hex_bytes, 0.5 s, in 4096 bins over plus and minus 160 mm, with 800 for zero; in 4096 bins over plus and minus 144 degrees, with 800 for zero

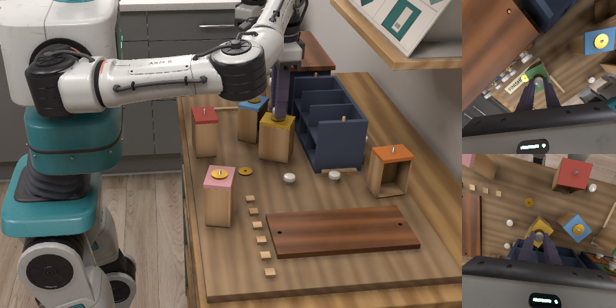R 115 579 1170, 0 100 1, -20 -1 98, 23. L 66 585 1449, 1 100 0, -44 0 -90, 23. Base. Camera 724, 1 51 86, 100 -2 0

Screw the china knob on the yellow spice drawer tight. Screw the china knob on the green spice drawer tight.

8058007FA7FB801515FFF8007FE7E6800800800FFF800800800
